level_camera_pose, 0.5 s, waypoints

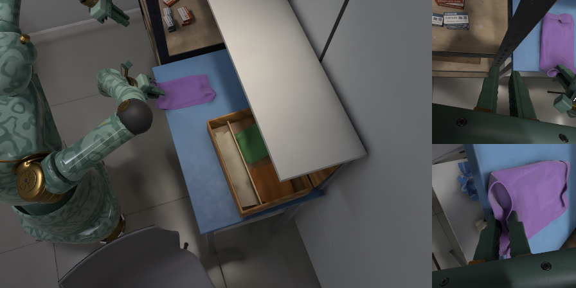R -207 1124 682, 65 73 23, 68 -69 24, 13. L -309 942 864, 60 80 3, 12 -5 -99, 14. Base. Camera 1144, 0 92 40, 100 0 0
R448781420565573523568431524013 L423736466560580503512495401014 B500500500

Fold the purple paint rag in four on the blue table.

R447782420565572523568431524000
